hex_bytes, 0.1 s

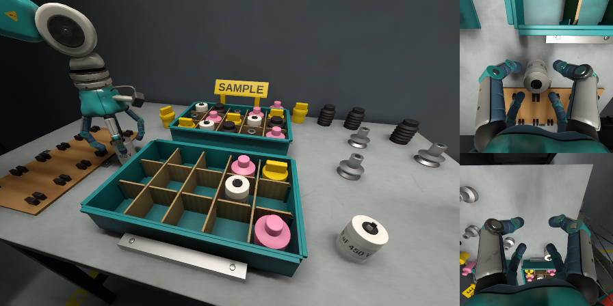R 425 84 128, 0 100 0, -85 0 -52, 56, tips 0 -34 123, 34 0 124, 0 34 123, -35 0 124. L -263 219 343, 0 100 0, 54 0 -84, 68, tips 0 42 124, 38 0 123, 0 -39 123, -40 0 124. Base. Head 14 37. Camera 283, 0 60 80, 100 0 0

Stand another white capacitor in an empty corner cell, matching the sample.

8008008008008008008DE80080080080080080080080080080080080080B7FC8108008008009B880079F8007D180080180082E80182C800801800800800800800
